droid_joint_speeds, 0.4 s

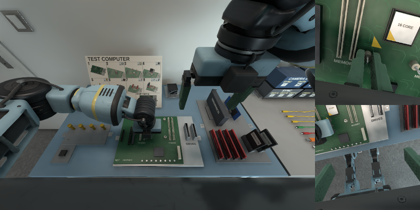R joints 120 29 -59 121 -67 116 -82, 345 -120 333, 0 0 -100, 0 -100 0, 110. L joints 109 21 -103 111 -101 78 -87, 392 42 37, 0 0 -100, 0 -100 0, 12. Torso joints 427. Base. Head 0 50. Camera 180 0 526, 64 0 -77, 0 -100 0

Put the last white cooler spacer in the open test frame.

[0.00, 0.00, 0.00, 0.00, 0.00, 0.00, 0.00, 0.00, -0.01, 0.00, -0.01, -0.01, -0.01, -0.01, 0.00, 1.00, 0.000, 0.000, 0.000, 0.000, 0.00, 0.00]
